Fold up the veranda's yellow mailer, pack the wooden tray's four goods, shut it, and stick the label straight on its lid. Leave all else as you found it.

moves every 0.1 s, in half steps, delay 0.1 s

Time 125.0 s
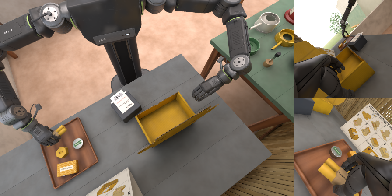C567 R375683280500600500572500431036t512513604i518561606m504561605r490562602l477557592e330613358 L553664323476597489587526542053t512493604i518428605m503428605r489428602l477426592e581615407

R604450510500510500500
R648440513500514500500
R664450514500514500500
R668462514500514498500e542522425
R670470514500514498500
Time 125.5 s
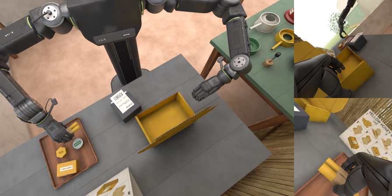C567 R400674282499600500566501425036t512513604i518561606m504561605r490562602l477557592e333614353 L553664323476597489587526542053t512493604i518428605m503428605r489428602l477426592e581615407

R670472514498514498500
R672474514498514500500
R672474512498516498500
R672474512500514498500e626528397
R668480516500514498500
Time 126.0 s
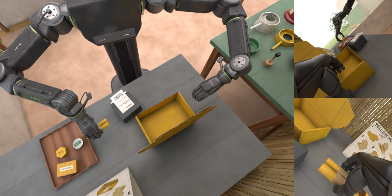C567 R437669284500600500558500418036t512513604i518561606m504561605r490562602l477557592e350622332 L553664323477597489587526542053t512493604i518428605m503428605r489428602l477426592e581615407

R668484522500512500500t502520496e648506415
R665490532498510500500e654478425
R663494542498508500500e659446435
R657500547e661428452
R647502549498504500500e661418468
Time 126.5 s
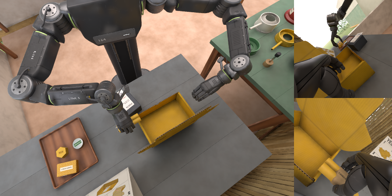C567 R474666290500600500551500414036t513513605i518561606m504561605r490562602l477557592e382621314 L553664323476597489587526542053t512493604i518428605m503428605r489428602l477426592e581615407

R623504545498504498500e640430485 Le500502500
R595512536e608462498
R561538525500502498500
R536574519
R518610512
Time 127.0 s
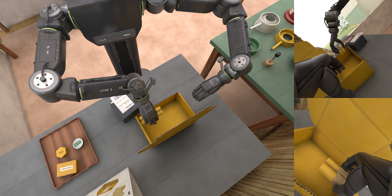C567 R497670298500600500549500413036t513513605i518561606m504561605r490562602l477557592e410610310 L553664323476596489587526542053t512493604i518428605m503428605r489428602l477426592e581615407

R508628508
R502614504
R496586504500500500500t501515498i499493499m500495499
R494548502t500505500i500497500m500498500r500499500
Rt500499500i500501500m500501500r500501500l500501500
